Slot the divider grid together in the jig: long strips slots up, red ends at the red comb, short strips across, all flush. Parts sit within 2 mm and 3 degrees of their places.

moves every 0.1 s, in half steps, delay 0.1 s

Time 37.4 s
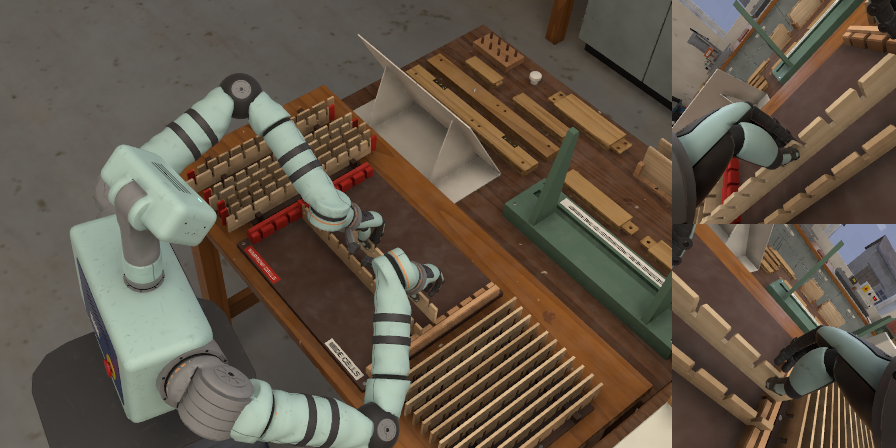C552 R540876494501600500580499560016t512525605i518554605m503554605e512859411 L515878528503600498421501438002t513468604i518455606m504454605e447800562

Rt500505500i500495500m500495500
R497498499t500505500i500495500m500495500
Rt500505500i500495500m500495500
Ri500494500m500494500
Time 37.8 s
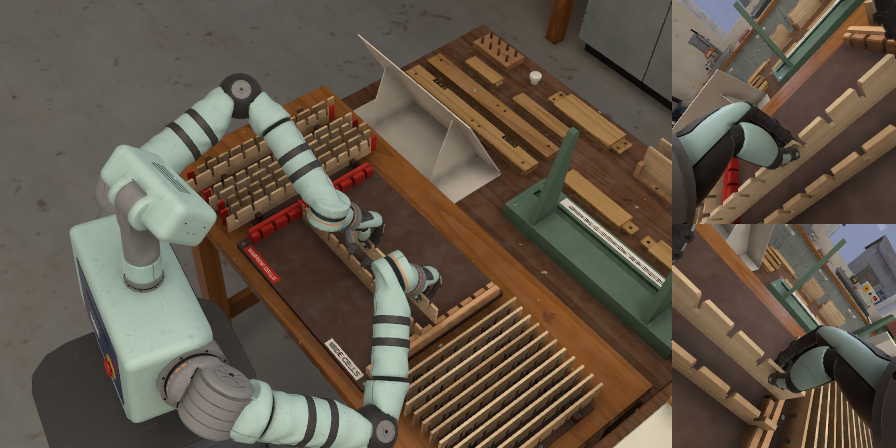C552 R540877494501600500580499560004t512531605i518548606m503548606e511860411 L515878528503600498421501438002t513468604i518455606m504454605e447800562

Rt500503499i500498499m501499499
Rt501508497i499496498m501498498
Rt501513495i499495497m501498498
Ri499493497m500496498
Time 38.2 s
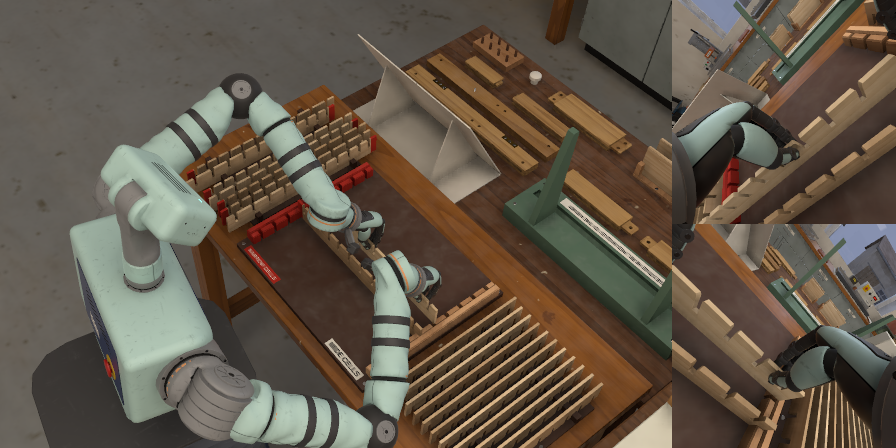C552 R540877494501600500580499560002t513532605i518547606m504547605e511860411 L515878528503600498421501438002t513468604i518455606m504454605e447800562

Rt501511496
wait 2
L500498500
R497498499 L499500498
R497500499499502498500 L497500499499502498500
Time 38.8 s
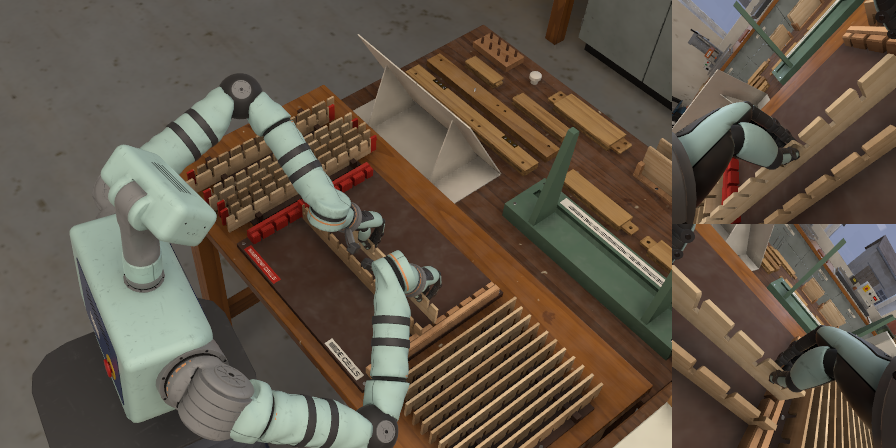C552 R540877494501600500580499560002t512533604i518547605m503547605e511860411 L515878528503600498421501438002t513468604i518455606m504454605e447800562

R497500497 L497500499
R497502499 L497504499
R497508499 L497508499
R497512499 L497512499
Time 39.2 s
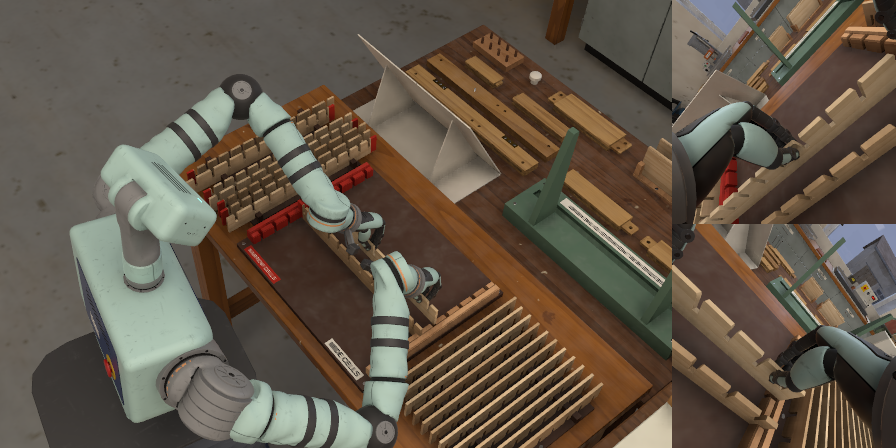C552 R540878494502600500580499559002t512533604i518547605m503547605e511861411 L515879528504600498421502439002t513468604i518455606m504454605e447801562

R497514499 L497514499
R497518499 L498516501
R497520499 L498520501
R497520499 L497522499
